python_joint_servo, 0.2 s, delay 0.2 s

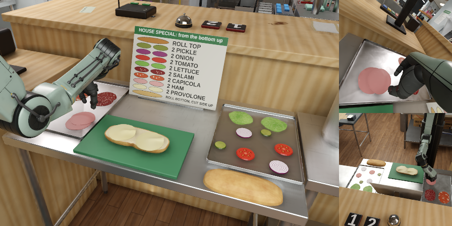R joints -7 17 84 35 -88 -67, 581 187 68, 0 0 -100, 21 98 0, 21, tips 19 28 149, 20 85 150, 8 52 89, -13 49 79. Torso joints 787. Base. Camera -44 -516 609, 73 40 -54, 50 -86 4
arm.servo_j([-0.125, 0.304, 1.474, 0.607, -1.543, -1.176])
arm.gripper.move(0.021)
arm.move_thumb(0.019, 0.028, 0.149)
arm.move_index(0.020, 0.085, 0.150)
arm.move_middle(0.008, 0.052, 0.089)
arm.move_ring(-0.013, 0.049, 0.079)
torso.move(0.787)
base.move(0.000, 0.000, 0.000)

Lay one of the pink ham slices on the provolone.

arm.servo_j([-0.134, 0.290, 1.420, 0.608, -1.482, -1.205])
arm.move_middle(0.007, 0.052, 0.089)
arm.move_ring(-0.014, 0.049, 0.079)
